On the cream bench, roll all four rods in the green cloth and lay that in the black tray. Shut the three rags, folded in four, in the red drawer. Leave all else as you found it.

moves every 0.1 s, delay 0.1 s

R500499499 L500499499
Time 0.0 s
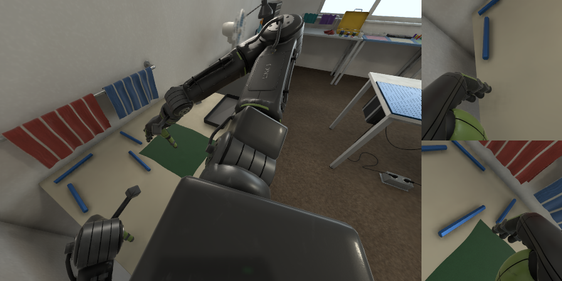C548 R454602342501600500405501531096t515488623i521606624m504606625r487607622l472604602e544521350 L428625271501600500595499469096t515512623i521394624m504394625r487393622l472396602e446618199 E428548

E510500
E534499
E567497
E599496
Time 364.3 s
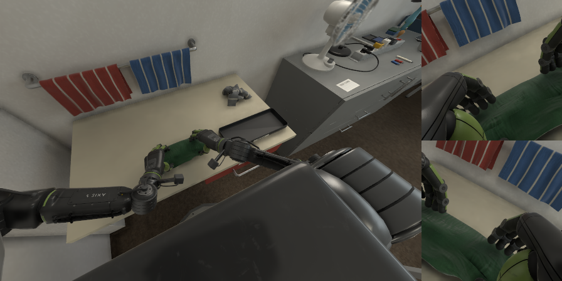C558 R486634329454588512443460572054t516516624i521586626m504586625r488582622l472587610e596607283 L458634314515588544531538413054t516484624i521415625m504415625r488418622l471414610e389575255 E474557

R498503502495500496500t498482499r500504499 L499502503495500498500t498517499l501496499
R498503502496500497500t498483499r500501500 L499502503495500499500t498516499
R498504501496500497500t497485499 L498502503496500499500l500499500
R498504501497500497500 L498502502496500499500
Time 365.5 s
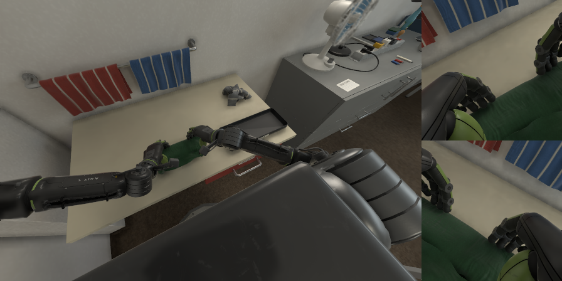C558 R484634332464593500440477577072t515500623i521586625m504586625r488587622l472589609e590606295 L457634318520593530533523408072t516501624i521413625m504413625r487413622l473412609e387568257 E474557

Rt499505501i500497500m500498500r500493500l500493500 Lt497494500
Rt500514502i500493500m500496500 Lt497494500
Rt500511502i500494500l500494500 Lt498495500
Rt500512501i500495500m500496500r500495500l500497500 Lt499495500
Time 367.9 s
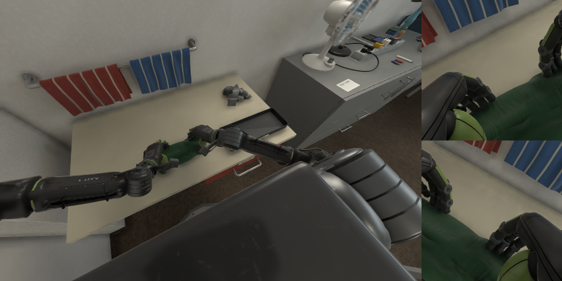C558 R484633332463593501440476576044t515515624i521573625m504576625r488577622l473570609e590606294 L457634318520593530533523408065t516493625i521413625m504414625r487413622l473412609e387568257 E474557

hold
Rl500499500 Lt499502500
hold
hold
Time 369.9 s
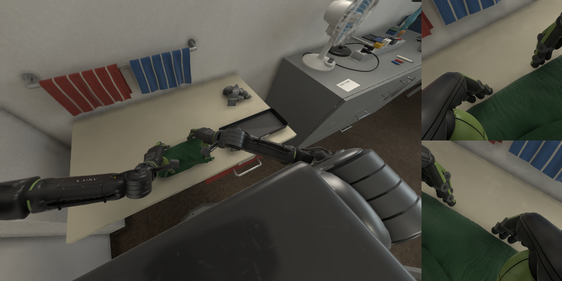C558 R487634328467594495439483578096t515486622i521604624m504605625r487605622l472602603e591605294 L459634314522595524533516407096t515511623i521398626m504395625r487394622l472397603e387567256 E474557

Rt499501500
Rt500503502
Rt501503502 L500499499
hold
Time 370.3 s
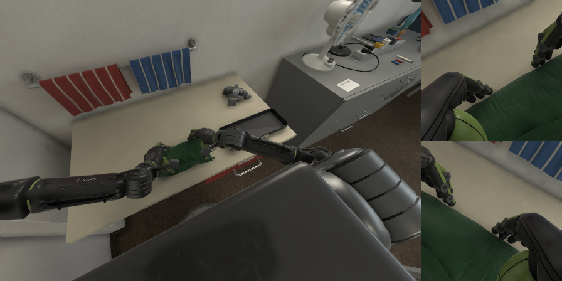C558 R487634328467594494439484578096t514487622i521604624m504605625r487605622l472602603e591605294 L459634313522595524533515407096t515511623i521398626m504395625r487394622l472397603e387567257 E474557

Rt501503501
hold
hold
hold
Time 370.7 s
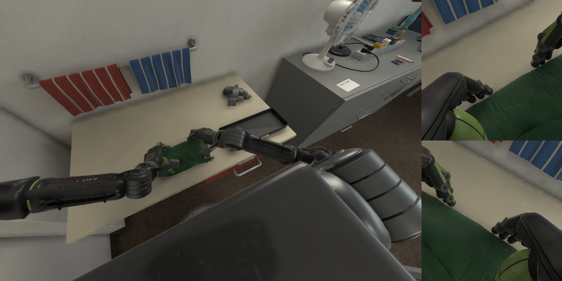C558 R487634328467594494439484578096t515489623i521604624m504605625r487605622l472602603e591605294 L459634313522595524533515407096t515511623i521398626m504395625r487394622l472397603e387567257 E474557

hold
hold
R500496498 L501496498
R501492497 L501492497501500499500e499494501
R501487497t500499500 L501487497
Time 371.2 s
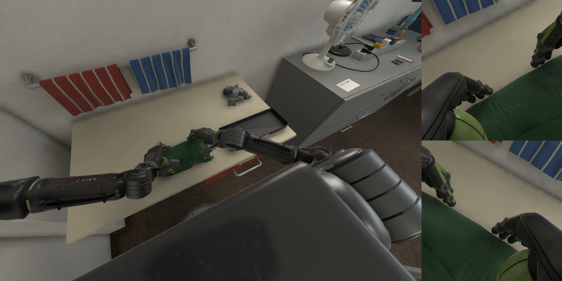C558 R487634327467594494439484578096t515490624i521604624m504605625r487605622l472603603e591605294 L459634313522595524534515407096t515511623i521398626m504395625r487394622l472397603e387567257 E474557

R500484498e499495509 L500483497
R498482503499500498500 L496481502498500499500
R496481508497500497500 L492481508496500498500
R494484512495500497500 L490485511495500498500
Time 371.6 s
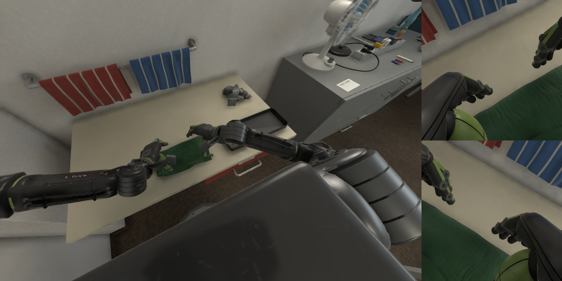C558 R487627328469595493439486578096t515489623i521604624m504605625r487605622l472603603e591603298 L458626314524595522534514407096t515511623i521398626m504395625r487394622l472397603e386562256 E474557

R495489514495500496500 L490489512495500498500
R496493511496500497500 L493493509496501499500
R497495507498500498500 L495495506497500499500
R499497503499500499500 L497497502
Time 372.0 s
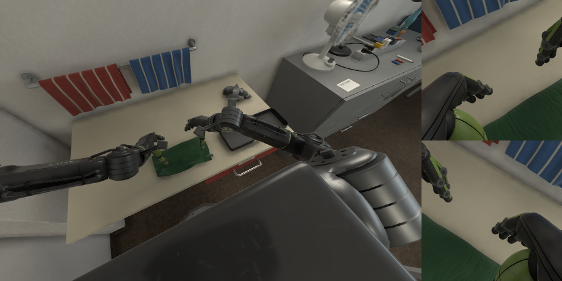C558 R485623333474596487439494579096t515489624i521604624m504605625r487605622l472603603e585601306 L455623318526595516533506406096t515511623i521398626m504395625r487394622l472397603e384555255 E474557

hold
R500499499
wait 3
R500499498 L501499498501501501500t500484501i500509500m500512500r500511500l501509504
R500499496499500499500 L503499496503502502500e500499501
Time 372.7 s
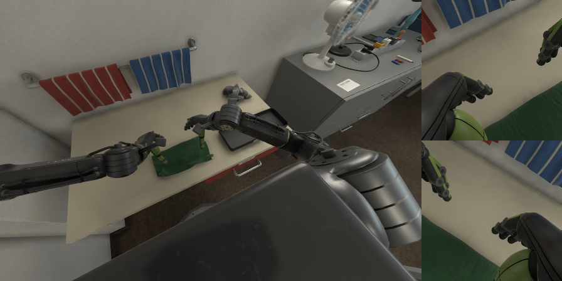C558 R485622334474596486439495579096t515489624i521604624m504605625r487605622l472603603e584601307 L454622319526595515534505406096t515511623i521398626m504395625r487394622l472397603e384554255 E474557

R501499494498500498500 L504499494506503503500t500485501i500510500m500511500r500510499l500508504
R501499492497500497500 L505499493508504503500t500488500i500509499m500512500r500510499l500507503
R501499491496500497500 L506501491510505504500t500486500i500510500m500512500r500511500l500518502
R501499490496500497500 L507501490511506506500t500487500i500511500m500512500r500513500l500510502
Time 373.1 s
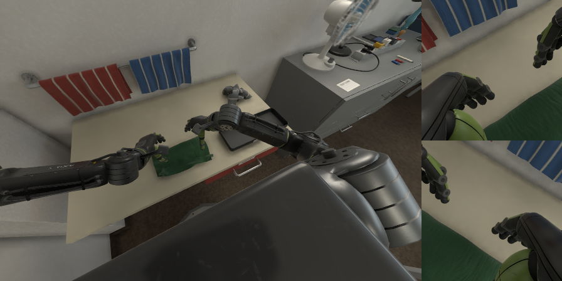C558 R485623332477596483439499579096t515489624i521604624m504605625r487605622l472603603e583601307 L455622317523595521530514405069t515493625i521410626m504409626r487407621l472406608e384556255 E474557

R501500489496500497500 L508500490511506506500t500490500i500512500m500512500r500512500l500512500
R500500489496500497500 L509500490511506505500t500498500i500511500m500507500r500511500l500503500e502513498
R500500489496500497500 L509502491511506505500t500499500i500505500m500505500r500505500e503513499
R500500489496500497500 L510502492511506505500r500504500l500503500e504514500
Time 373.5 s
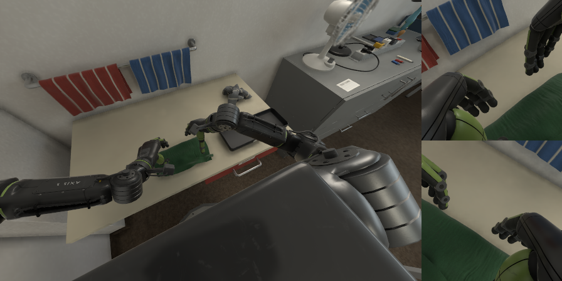C558 R485623327481596477439506579096t515489624i521604624m504605625r487605622l472603603e581601308 L459623314518592535519532407042t515480625i521424626m504424626r487423621l472422610e384562253 E474557

R500500490496500497500 L510502493510505505500t500490498i500504499m500504499e504514501
R500501490497500497500 L510503494510505504500t500498500i500503500m500501500e505514501
R499501489497500498500 L510504496508504503500t500491498i500506499m500503499
R499502489497500499500 L509505498506503503500t500503500i500499500m500500501
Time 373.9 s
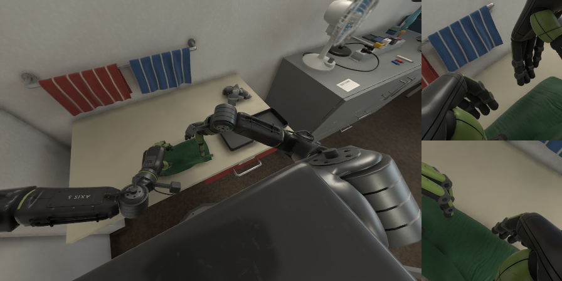C558 R486623323485595472439514578096t515489624i521604624m504605625r487605622l472603603e579602309 L463624311515586548509547412033t515476624i521429625m504427625r487426622l472425610e386568254 E474557

R498503490498500499500 L508506500504502502500t500503500
R498505491 L507507502
R498506493 L505508502
R498508496 L504509501m500500499
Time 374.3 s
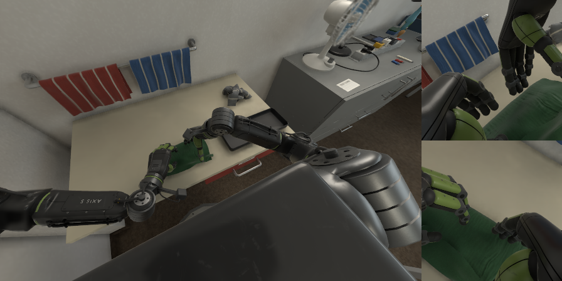C558 R485625319487594469440517578096t515489624i521604624m504605625r487605622l472603603e577604308 L466627312514584553505553415036t515478624i521428625m504427626r487427622l472425610e389573255 E474557

R499508497 L502509501
R500507498 L500508500e502502502
R500505499 L500505499
R500503500 L500503499
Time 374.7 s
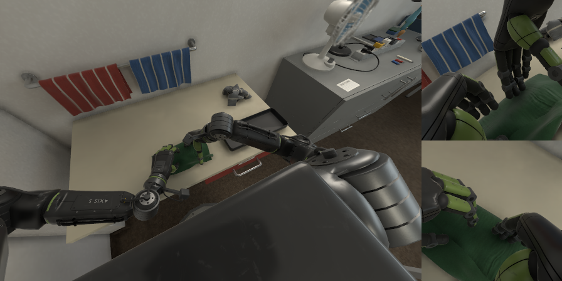C558 R484629318487594469440517578096t515489624i521604624m504605625r487605622l472603603e578605306 L467631312515584553505553415036t515479624i521428625m504427625r487427622l472425610e390575256 E474557

hold
R500502499
hold
R500501499499500499500r499502500
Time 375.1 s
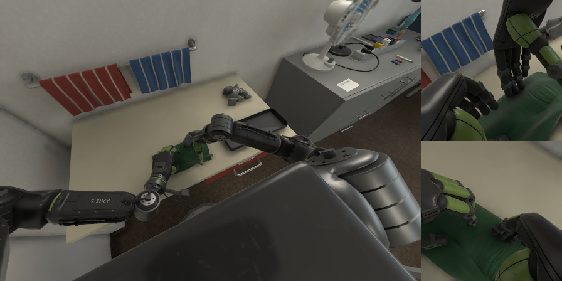C558 R484629318486594470440516578096t515489624i521604624m504605625r488604622l472603603e578605306 L467632312515584553505553415036t515479624i521428625m504427625r487427622l472425610e390576256 E474557

hold
hold
hold
Rr498503499 L500501500
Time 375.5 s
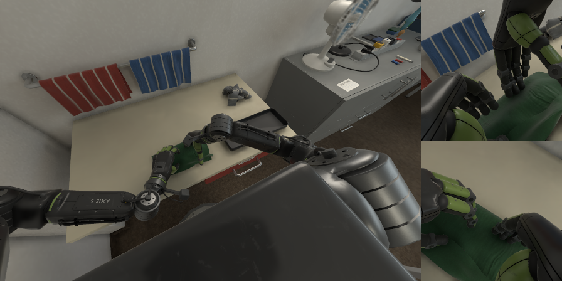C558 R484629318487595470440516578096t516489624i521604624m504605625r488604622l472603603e578605306 L467632312515584553505553415036t515479624i521428625m504427625r487427622l472425610e390576256 E474557

L500502500
L500503499
L500503499
hold
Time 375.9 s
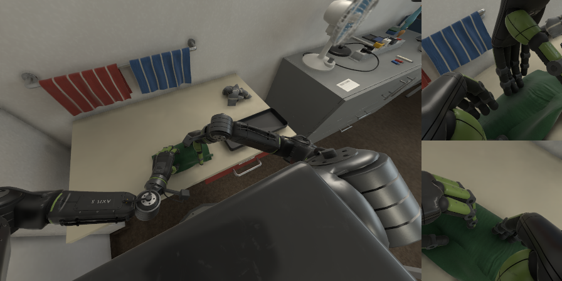C558 R484629318487594470440516578096t516489624i521604624m504605625r488606621l472603603e578605306 L467633312515584553505553415036t515478624i521428625m504427625r487427622l472425610e391576256 E474557

hold
Lt499501501
Lt499502501
hold
R500502500m500499500r498501500 L500500499
R500503500
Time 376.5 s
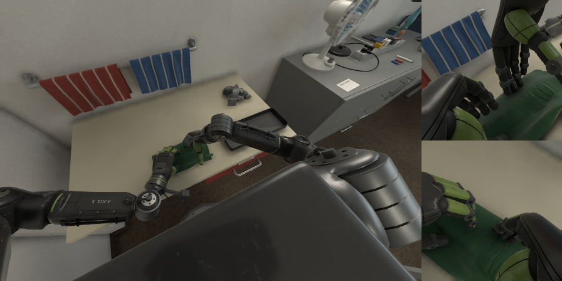C558 R484629318487594470440516578096t516489624i521604624m504605625r488606621l472603603e578605306 L467633312515584553505553415035t515477624i521428625m504427625r487427622l472425610e391577256 E474557

L501500499t500503500
L501500499
Rr498502500 Lt500504501
hold
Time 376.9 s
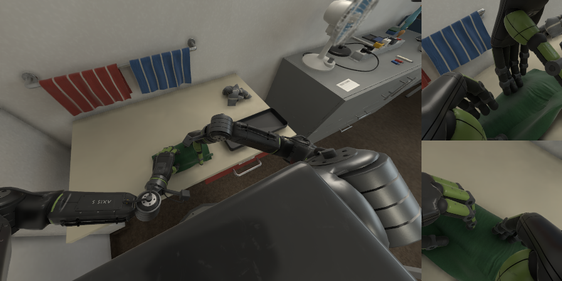C558 R484630318487595470440516578096t516489624i521604624m504605625r487605621l472603603e578605306 L467633312515584553505553415035t515477624i521428625m504427625r487427622l472425610e391577256 E474557

Lt500505501
Rr498502500
Rm500500501
Rr498503500 Lt500506500
